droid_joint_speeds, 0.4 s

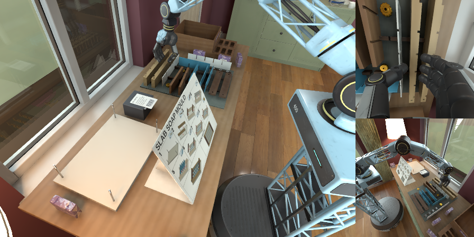R joints 45 63 4 61 -1 50 -31, 725 -598 106, 10 -3 -99, 97 -20 10, 29, tips 0 -30 176, 30 22 178, 0 22 178, -30 22 178. Torso joints 603. Base. Camera 549 500 726, 4 -70 -72, -99 -12 6

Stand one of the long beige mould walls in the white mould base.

[0.00, 0.00, 0.00, 0.00, 0.00, 0.00, 0.00, 0.92, 0.000, 0.021, 0.005, 0.000, -0.007, 0.004, 0.000, -0.007, 0.004, 0.000, -0.007, 0.004, 0.000, 0.000, 0.000, 0.000]
